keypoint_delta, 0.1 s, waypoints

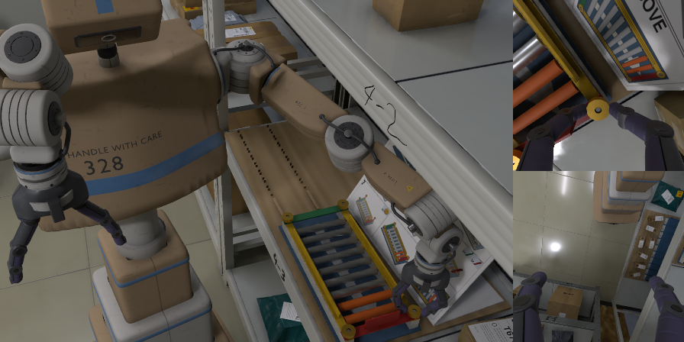R -266 593 527, 0 100 0, 88 0 48, 126, tips 0 -74 146, 0 74 147. L 342 979 718, 0 100 0, 97 0 -23, 24, tips 0 20 146, 0 -21 146. Base. Camera 1046, 0 64 77, 100 0 0

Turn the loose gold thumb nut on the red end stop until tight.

R500500500500501499500500499 L500501500481499499520499502t500475488i500538479 B500500500
